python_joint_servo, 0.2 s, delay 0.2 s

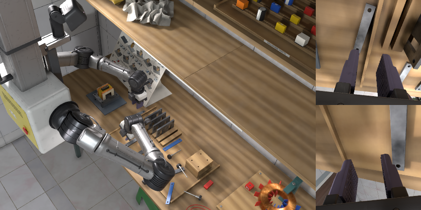R joints 43 54 -78 127 58 -63 74, 340 -150 65, 3 40 -92, -5 -92 -40, 36. L joints 65 6 -82 84 66 -92 72, 488 -63 114, -2 0 -100, -6 -100 0, 28. Torso joints 387. Base. Camera -344 -1048 1544, 47 47 -74, 73 -68 3
right.servo_j([0.748, 0.936, -1.358, 2.224, 1.018, -1.095, 1.291])
right.gripper.move(0.036)
left.servo_j([1.135, 0.110, -1.436, 1.464, 1.149, -1.610, 1.255])
left.gripper.move(0.028)
torso.move(0.387)
base.move(0.000, 0.000, 0.000)

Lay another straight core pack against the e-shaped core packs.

right.servo_j([0.758, 1.052, -1.411, 2.317, 0.930, -1.324, 1.323])
left.servo_j([1.136, 0.083, -1.439, 1.430, 1.128, -1.594, 1.250])
